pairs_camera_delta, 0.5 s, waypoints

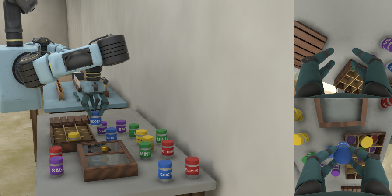R -212 58 1564, 3 98 18, -97 7 -22, 25, tips 19 -21 130, 19 21 131, -19 21 130, -19 -21 131. L -260 41 1879, 2 98 20, 72 12 -68, 42, tips 19 30 131, 19 -29 131, -19 -29 131, -19 29 131. Base. Camera 502, -1 -98 -19

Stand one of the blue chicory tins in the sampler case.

R: position x=-49 y=+9 z=+41 rotation rx=+0.1 ry=-2.5 rz=+0.2 grip=-15 thumb thumb_x=+0 thumb_y=+10 thumb_z=-3 index index_x=+0 index_y=-18 index_z=-7 middle middle_x=+0 middle_y=-18 middle_z=-7 ring ring_x=+0 ring_y=+20 ring_z=-7 | L: position x=+0 y=+0 z=+0 grip=+1 thumb thumb_x=+0 thumb_y=+0 thumb_z=+0 index index_x=+0 index_y=-1 index_z=+0 middle middle_x=+0 middle_y=-1 middle_z=+0 ring ring_x=+0 ring_y=+1 ring_z=+0
